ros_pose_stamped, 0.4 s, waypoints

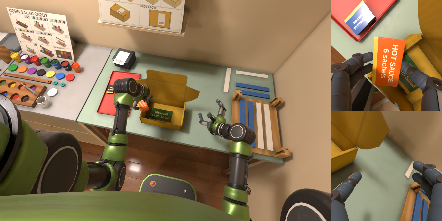R 515 -123 167, 87 27 -42, 48 -65 59, 95, tips 0 -56 146, 12 55 147, -12 56 147. L 505 239 113, 4 13 -99, 69 -72 -7, 45, tips 0 32 145, 12 -30 147, -12 -31 146. Base. Camera 95 14 891, 45 10 -89, 21 -98 0
right_pose: {position: {x: 0.5155, y: -0.1229, z: 0.1665}, orientation: {x: 0.738, y: 0.405, z: 0.528, w: 0.110}}
right_gripper: {position: 0.0946}
right_thumb: {thumb_x: 0.0000, thumb_y: -0.0563, thumb_z: 0.1457}
right_index: {index_x: 0.0115, index_y: 0.0553, index_z: 0.1471}
right_middle: {middle_x: -0.0115, middle_y: 0.0555, middle_z: 0.1469}
left_pose: {position: {x: 0.5046, y: 0.2389, z: 0.1133}, orientation: {x: -0.926, y: -0.370, z: -0.043, w: 0.054}}
left_gripper: {position: 0.0452}
left_thumb: {thumb_x: 0.0000, thumb_y: 0.0319, thumb_z: 0.1449}
left_index: {index_x: 0.0115, index_y: -0.0302, index_z: 0.1465}
left_middle: {middle_x: -0.0115, middle_y: -0.0306, middle_z: 0.1461}
base: {forward: 0.0000, left: 0.0000, turn_left: 0.000}

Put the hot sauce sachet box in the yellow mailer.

right_pose: {position: {x: 0.5154, y: -0.1228, z: 0.1666}, orientation: {x: 0.738, y: 0.405, z: 0.528, w: 0.110}}
right_gripper: {position: 0.0950}
right_thumb: {thumb_x: 0.0000, thumb_y: -0.0566, thumb_z: 0.1456}
right_index: {index_x: 0.0115, index_y: 0.0557, index_z: 0.1471}
right_middle: {middle_x: -0.0115, middle_y: 0.0559, middle_z: 0.1469}
left_pose: {position: {x: 0.4978, y: 0.1382, z: 0.1050}, orientation: {x: -0.991, y: -0.115, z: -0.061, w: 0.030}}
left_gripper: {position: 0.0303}
left_thumb: {thumb_x: 0.0000, thumb_y: 0.0244, thumb_z: 0.1433}
left_index: {index_x: 0.0115, index_y: -0.0234, index_z: 0.1451}
left_middle: {middle_x: -0.0115, middle_y: -0.0242, middle_z: 0.1451}
